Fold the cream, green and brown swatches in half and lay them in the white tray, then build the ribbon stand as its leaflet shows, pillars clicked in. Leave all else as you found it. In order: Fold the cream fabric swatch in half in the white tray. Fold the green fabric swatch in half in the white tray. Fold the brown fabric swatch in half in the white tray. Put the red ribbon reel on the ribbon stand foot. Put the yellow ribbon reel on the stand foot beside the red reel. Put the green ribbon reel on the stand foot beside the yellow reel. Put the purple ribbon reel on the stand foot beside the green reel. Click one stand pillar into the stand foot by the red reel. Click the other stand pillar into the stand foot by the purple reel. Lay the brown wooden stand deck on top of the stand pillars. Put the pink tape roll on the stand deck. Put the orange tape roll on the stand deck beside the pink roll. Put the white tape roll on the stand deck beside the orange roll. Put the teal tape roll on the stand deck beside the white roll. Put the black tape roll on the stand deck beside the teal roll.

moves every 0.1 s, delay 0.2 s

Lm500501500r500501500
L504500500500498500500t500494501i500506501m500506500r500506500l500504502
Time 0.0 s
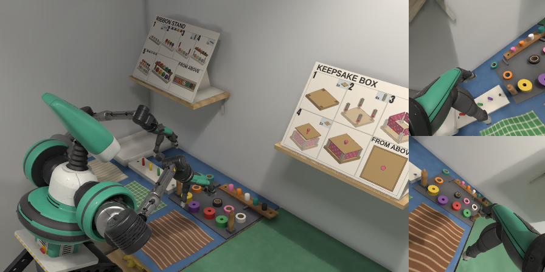C527 R495733582500600500573500569096t515488623i521606624m504606625r487607622l472604602e453688484 L461734669499600500428499431096t515512623i521394624m504394625r487393622l472396602e372710693

L511501500500495500500t500489501i500511501m500512500r500512500l500509504
L520502500500490500500t500488501i500512501m500512500r500512500l500508504
L529502500500486500500t500487500i500512500m500512500r500512500
L534503500500484499500t500497500i500501500m500501500r500506500l501505503
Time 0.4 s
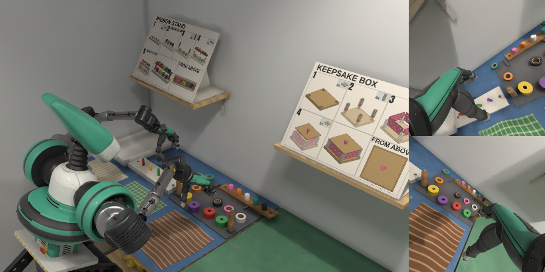C527 R495733582500600500573500568096t515488623i521606624m504606625r487607622l472604602e453688484 L465734669499600500433499426082t515502624i521405625m504404625r488404622l472403606e377709692

L535503501501484499500t500489500i500505500m500503500r500506500l501507503
L535503501501484499500t500497500i500502500m500503500r500502500l500507502
L534503500500483500500t500496500i500504500m500505500r500503500l500504501
L530503500500485499500i500503500m500505500r500502500
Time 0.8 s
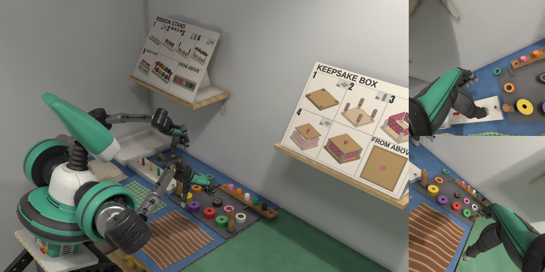C527 R495733582500600500573500568096t515488623i521606624m504606625r487607622l472604602e453688484 L479735669499600500451499413066t515492625i521411626m504410625r488412622l473411609e392708683

L524502500501489499500t500488500i500505500m500502500
L515501501501493499500t499500500i500501500m500502500
R499499500 L506500500t500494500i500503500m500503500
Lt500506500i500499500m500501500
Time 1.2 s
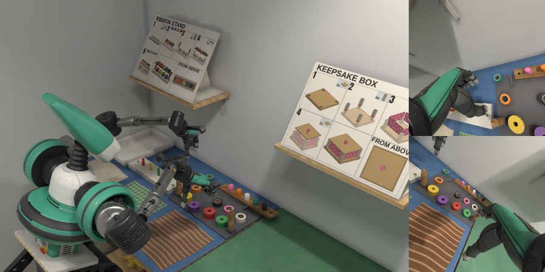C527 R495733582500600500573500568096t515488623i521606624m504606625r487607622l472604602e453688484 L489736669500600500466500406056t515486625i521416626m504414625r488414622l473412609e402707674

hold
hold
B499500500
B492500500
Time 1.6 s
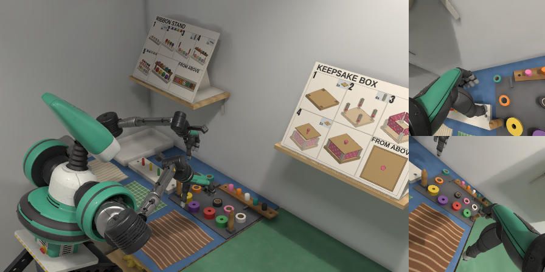C527 R495733582500600500573500568096t515488623i521606624m504606625r487607622l472604602e453688484 L489736669500600500467500406061t515491625i521415626m504415625r488414622l473412609e402707674

B479499500
B464498500
B452498500
B443497500
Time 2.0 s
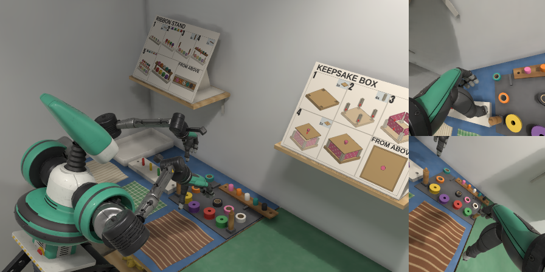C527 R490733578499600499573501568096t515488623i521606624m504606625r487607622l472604602e448688478 L485737665500600499467499406062t515492625i521415626m504415625r488414622l473412609e397707669

B437497500
B435497501
B436497501
B441497500
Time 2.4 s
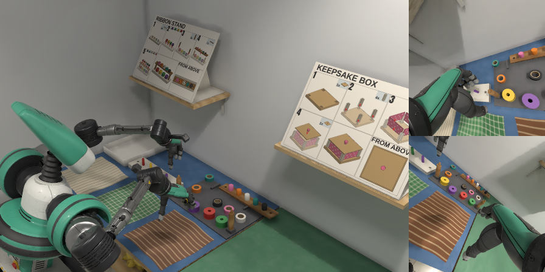C527 R473733559500600500573500569096t515488623i521606624m504606625r487607622l472604602e431688461 L467737646500600500467500406062t515492625i521415626m504415625r488414622l473412609e380707651

B449498500
B461499500
B475499500
B489499501
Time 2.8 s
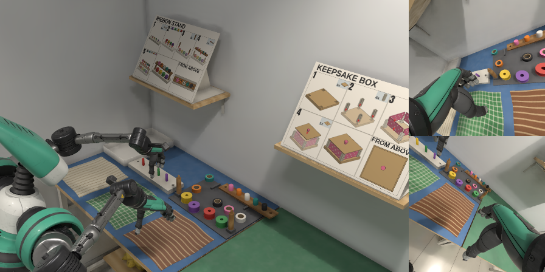C527 R457732544500600500573500569096t515488623i521606624m504606625r487607622l472604602e416688446 L452736630501600500467501406062t515492625i521415626m504415625r488414622l473412609e365707636

B497500507
B500500518
B500500531
B501500543
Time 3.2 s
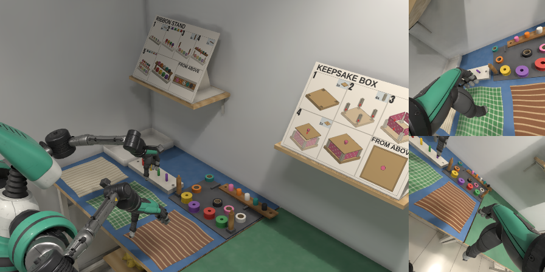C527 R456733545500600500571500570096t515488623i521606624m504606625r487607622l472604602e416688446 L449737632500600500469500405062t515492625i521415626m504415625r488414622l473412609e361707635

B500500554
B500500564
B500500572
B501500577
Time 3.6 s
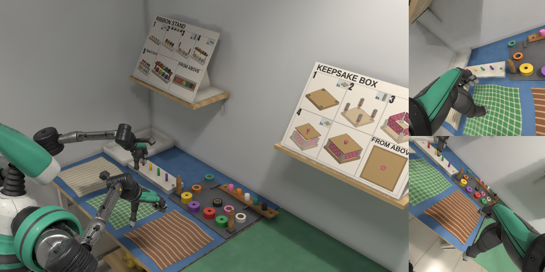C527 R452733562500600500560500580096t515488623i521606624m504606625r487607622l472604602e427688458 L432737647500600500483500401062t515492625i521415626m504415625r488414622l473412609e345707638

B500500582
B500500584
B500500583
B500500580
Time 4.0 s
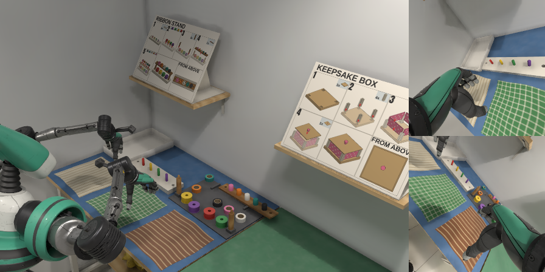C527 R441733589500600500541500591096t515488623i521606624m504606625r487607622l472604602e440688481 L402737667500600500505500400062t515492625i521415626m504415625r488414622l473412609e320707638

B500500576
B500500569
B500500561
B500500551
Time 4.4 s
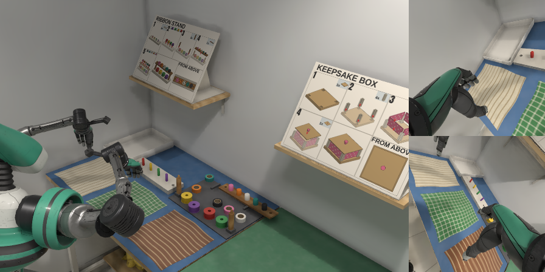C527 R425733610500600500521500598096t515488623i521606624m504606625r487607622l472604602e447688505 L371736678500600500526500404062t515492625i521415626m504415625r488414622l473412609e296707633

B500500539
B500500526
B500500514
hold
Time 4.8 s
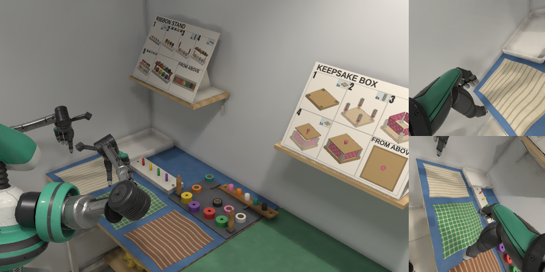C527 R415733621500600500509500600096t515488623i521606624m504606625r487607622l472604602e449688519 L353736682500600500538500407062t515492625i521415626m504415625r488414622l473412609e284707628

hold
hold
hold
hold
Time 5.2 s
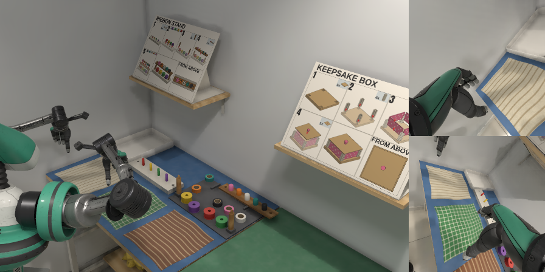C527 R414733621500600500508500600096t515488623i521606624m504606625r487607622l472604602e449688520 L351736682500600500538500408062t515492625i521415626m504415625r488414622l473412609e283707627

R501498502
R503496505502500502500
R506493510503500504500e508511504
R509491514504500506500e512518508
R513489520505499507500e515522512
R515489524506499508500e516525515
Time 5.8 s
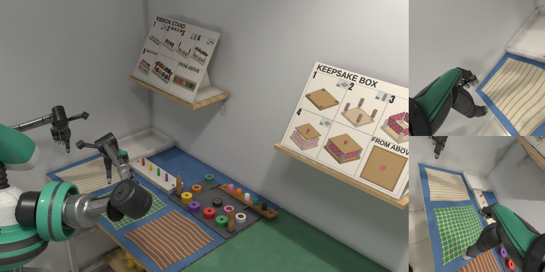C527 R415731624496600503508498600096t515488623i521606624m504606625r487607622l472604602e452692522 L351736682500600500538500408062t515492625i521415626m504415625r488414622l473412609e284707627

R518490529507499510500e517530519
R519492533507499510500e516531524
R520496537506499511500e515533530
R519501541505499510500e513535536
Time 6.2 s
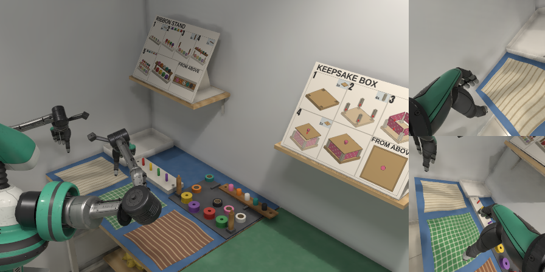C527 R421727635484598511507490599096t515488623i521606624m504606625r487607622l472604602e458704529 L352736682500600500538500408062t515492625i521415626m504415625r488414622l473412609e284707627

R515507545504498510500e511536541
R510514549503497508500
R503518552502495507500
R495524554500495505500e496525554
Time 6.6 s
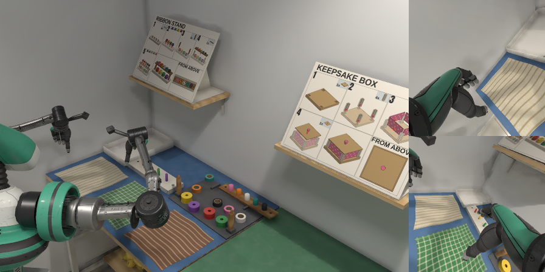C527 R428728652469594515506486599096t515488623i521606624m504606625r487607622l472604602e463718546 L352736682500600500538500408062t515492625i521415626m504415625r488414622l473412609e284707627

R487528556499494503500e490520557
R478527556499493499500e484516559
R470529553498492497500e479511557
R465527549498492494500e475505555
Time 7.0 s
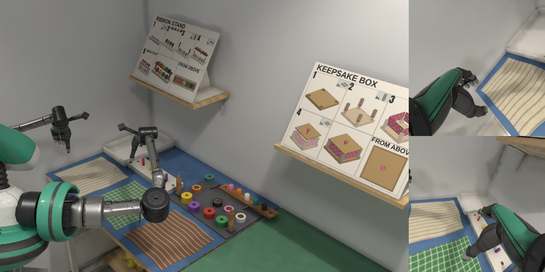C527 R424738674462592511498487599096t515488623i521606624m504606625r487607622l472604602e459727570 L352736682500600500538500408062t515492625i521415626m504415625r488414622l473412609e284707627

R462524545498492492500e472500551
R460521540498492490500e469497547
R461517535499492489500e468493542
R463513530500492488500e468490536
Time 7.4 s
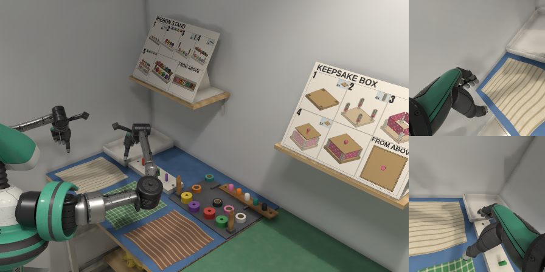C527 R410749694469595503485492599096t515488623i521606624m504606625r487607622l472604602e448728591 L352737682500600500538500408062t515492625i521415626m504415625r488414622l473412609e284707627

R467509525501493488500e469490531
R471506521501494488500e471489525
R476503517501495489500e474490520
R481501514501496490500e478490515
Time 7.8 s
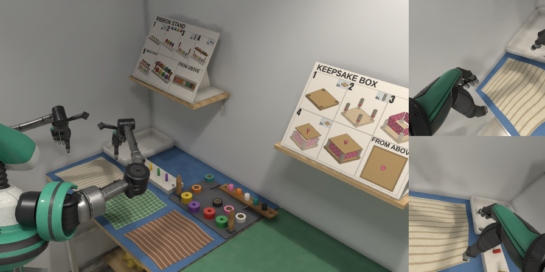C527 R397753705485599499473497596096t515488623i521606624m504606625r487607622l472604602e435724605 L352736682500600500538500408062t515492625i521415626m504415625r488414622l473412609e284707627

R486500510501497492500
R490499507502498495500
R494499504501499497500
hold
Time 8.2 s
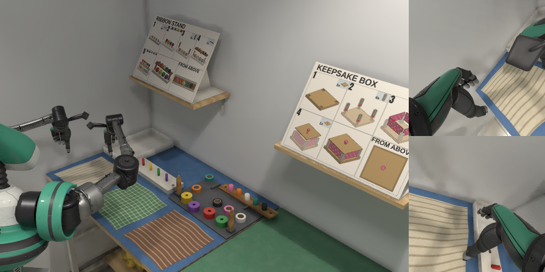C527 R390754711498600499467500595096t515488623i521606624m504606625r487607622l472604602e427721610 L352737682500600500538500408062t515492625i521415626m504415625r488414622l473412609e284707627

hold
hold
L500501500m500501500l500501500
R500503499t500506501i500494501m500494500r500494500l500496502 L500507500t500496500i500504500m500505500r500505500l500505500
R499507499t500511501i500489501m500488500r500488500l500491504 L501514499
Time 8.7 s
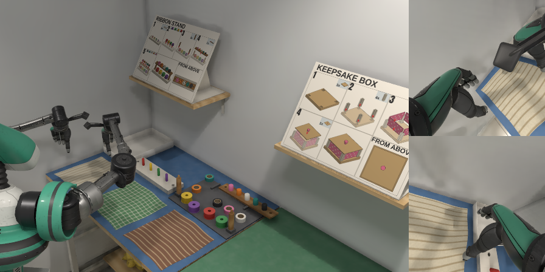C527 R389754712500600500467500594096t515488623i521606624m504606625r487607622l472604602e426720611 L352736682500600500538500408062t515492625i521415626m504415625r488414622l473412609e284707627

R499512498t500511501i500488501m500488500r500488500 L501524499500501500500t500496500i500504500
R498516498t500512500i500488500m500488500r500488500 L501531500t500497500i500501500
R498518498t500512500i500489500m500488500r500488500l501495503 L501535500500501500500t500490499i500505499m500503499
R497518498501499500500t500512500i500489500m500488500r500488500l501490503 L502535500500501500500t500499500i500501500m500501500
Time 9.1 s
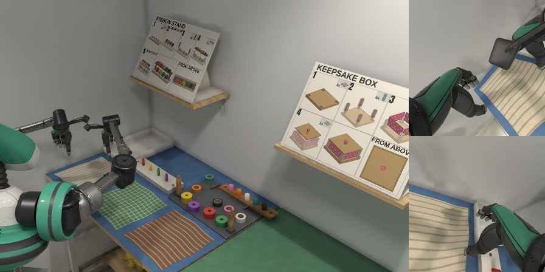C527 R389757711500600500467500594080t515499624i521594626m504595625r488595622l472596606e427722610 L352744682500600500538500407054t515488625i521419626m504420625r488419622l473417609e282712628

R498517498t500505500i500498500m500499500r500494500 L502535499m500499500e496514501
R498518498t501515499i500493500m500497500r500496500l500491501 L501535499500501500500
R498518499t500503500i500497500m500497500 L501535499500501500500
R498517498500499501500t500509499i500494499 L501534500500502500500
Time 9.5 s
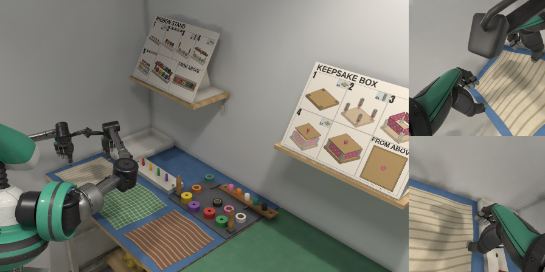C527 R388765711500600501466500594058t515511624i521584626m504585625r488583622l473586609e428726609 L353758682500600500537500407050t515485625i521420626m504420625r488419622l473417609e281718629

R498514498t499496500i500501500 L501528500
R499509499i500501500e501501499 L501521499
R499505499 L501510499
hold
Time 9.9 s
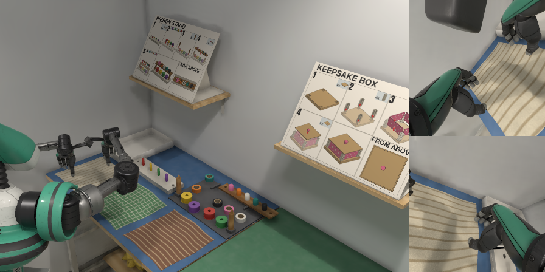C527 R387772710499600500465499594048t515517624i521579625m504581625r488581622l472583609e428729609 L353771682500600500535500406052t515486625i521420626m504419625r488419622l473417609e281724629

hold
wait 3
R499499500 L499499500
hold
hold
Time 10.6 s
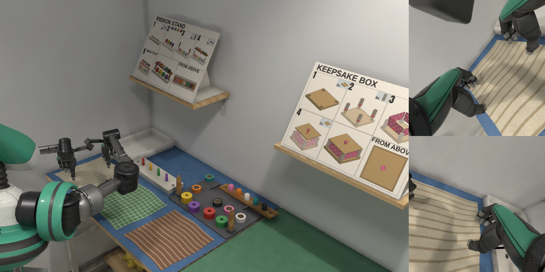C527 R387773710499600501465499594051t515514624i521580625m504581625r488581622l472583609e429728609 L353773682500600500535500406052t515486625i521420626m504419625r488419622l473417609e281724629

hold
R500503499 L500503499
R500507499 L500507499
R501512499 L500512500
R501514499 L500514500
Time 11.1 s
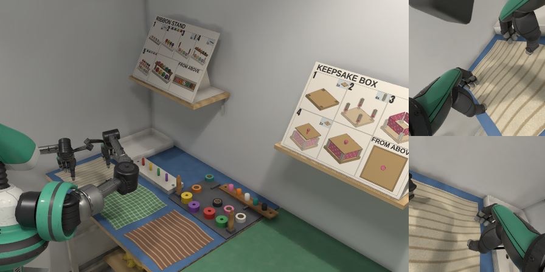C527 R387774710500600501465499594052t515514624i521580625m504581625r488581622l472583609e428729609 L353774681500600500535500406052t515486625i521420626m504419625r488419622l473417609e281725629

R501513499 L500513500
R500509499 L500509499e500501500
R500505499 L500505499
hold
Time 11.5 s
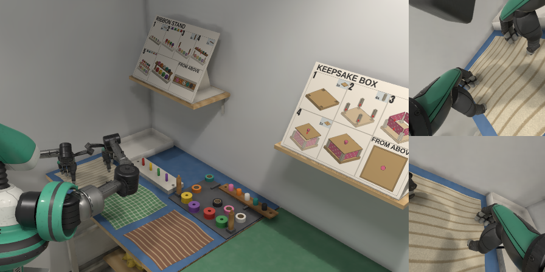C527 R387779710499600500465499594052t515514624i521580625m504581625r488581622l472583609e429731608 L353779682500600500535500406052t515486625i521420626m504419625r488419622l473417609e281727629

L500500500
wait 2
R500501500 L500501500
R500502500 L500503500
R500502500
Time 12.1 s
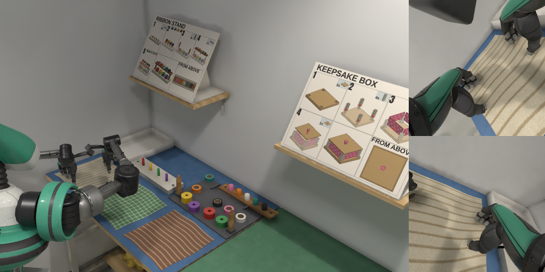C527 R387780710499600501465499594052t515514624i521580625m504581625r488581622l472583609e429731608 L353780681500600500535500406052t515486625i521420626m504419625r488419622l473417609e281727629

hold
hold
R500503500 L500501500
R500504500t501499501 L500502500
L500502500
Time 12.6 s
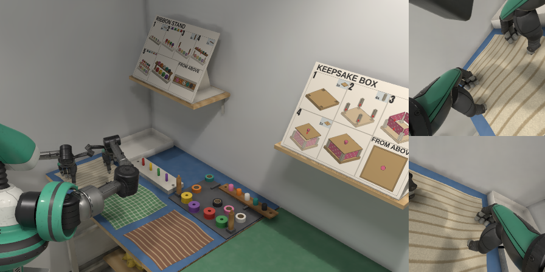C527 R387780710499600501465499594052t515514624i521580625m504580625r488581622l472583609e428732608 L353780682500600500535500406052t515486625i521420626m504419625r488419622l473417609e281728629

hold
hold
hold
L500502500
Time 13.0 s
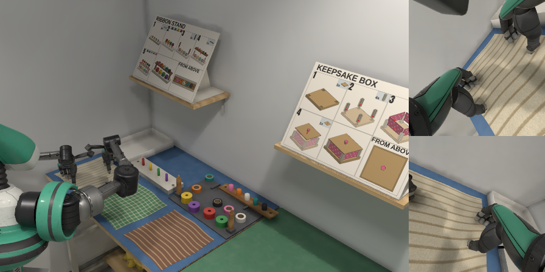C527 R387780710500600500465500594052t515513625i521580625m504580625r488581622l472583609e428732609 L353781681500600500535500406052t515486625i521420626m504419625r488419622l473417609e281728629

R500503499 L500503500
Rt501499500 L500503500
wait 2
Rt501505500i500494500m500494500r500494500l500494500 Lt500495500i500506500m500505500r500506500l500506500
Rt501511500i500489500m500489500r500489500l500488500 Lt500489500i500511500m500511500r500511500l500511500
Rt501507500i500497500m500498500r500494500l500495500 Lt500492500i500508500m500509500r500508500l500507500
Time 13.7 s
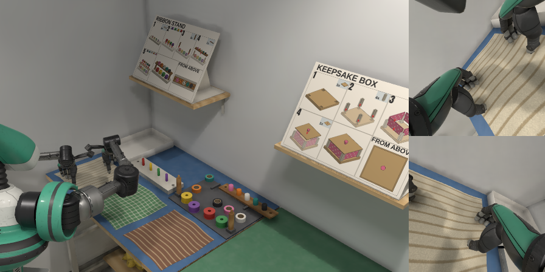C527 R387780710500600500465499594051t514514625i521580625m504580625r488581622l472582609e428732608 L353781681500600500535500406052t515486625i521420626m504419625r488419622l473417609e281728629

Rt502522496i500492499m500496499r500495500l500497500 Lt501485498i500506499m500502500l500504500
Rt503535490i500485496m500493498r500496500l500497500 Lt502471493i500513497m500505499r500504500l500504500
Rt500499500i500498500m500498500r500497500l500498500 Lt504463487i500517495m500508497r500504500
R500502501i500502501m500496501r500498500l500497500 Lt503470489i500516496m500509498r500505500l500505500
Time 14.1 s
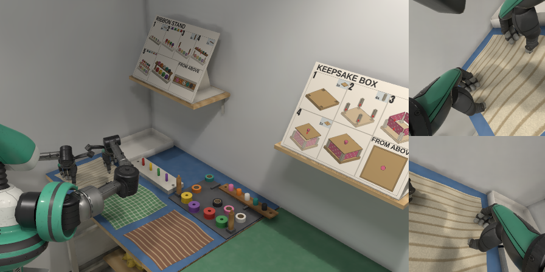C527 R387780709500600500465500594032t515524624i521570625m504573625r488572622l472574609e428732608 L353781681500600500535500406036t515479624i521429625m504428625r488428622l472426609e281728629

Rt499486504 Lt499516505i500493502m500501501r500501500l500501500
Rt500495502 Lt498526508i500490503l500499500
Rt500498501 Lt498529508i500489503m500497503
Rt500497501m500498500 Lt499512502i500492502m500497502r500499500
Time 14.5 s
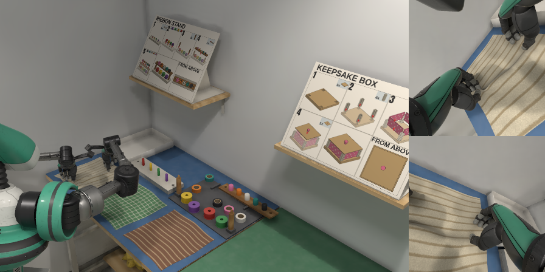C527 R387780710499600501465499594027t515527624i521569625m504569625r488569622l472571609e428732608 L353782682500600500535500406009t516460620i521438624m504434624r488432622l472431609e281728629

Rt500496501 Lt499508501i500494501
R500500500500500500500 L500500500
Rt500495501 Li500497501m499497501
Lt500503501
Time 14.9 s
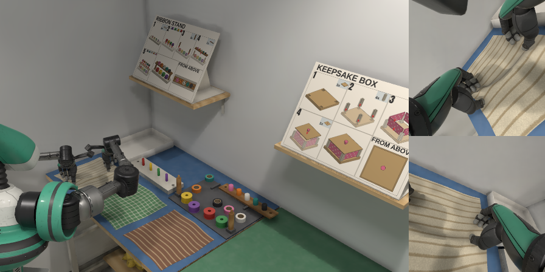C527 R387780710499600501465499594027t515527624i521569625m504569626r488569622l472571609e428732608 L353781681500600500535500406029t515475624i521430626m504433626r488431622l472429609e281728629

Li500500501
Rm500501500 Lt500500501i500500499m500498500
Lt500499500i500501499
Rt499496500 Li500501499
Lt500498500i500502500m500501500
R501499500498500499500
